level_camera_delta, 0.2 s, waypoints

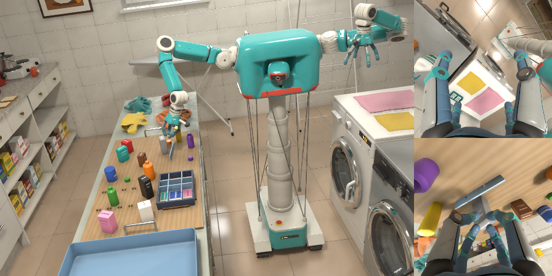R -302 869 1692, -39 92 3, -90 -37 -21, 22, tips 0 -18 124, 18 0 123, 0 17 123, -17 0 123. L 639 574 1648, 0 100 0, -100 0 -5, 126, tips 0 73 123, 73 0 123, 0 -73 123, -73 0 123. Base. Camera 996, -6 47 88, 99 12 0

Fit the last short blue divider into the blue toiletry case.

R500500500486534499499i500500499m500499499r499500500 L501500500 B500500499
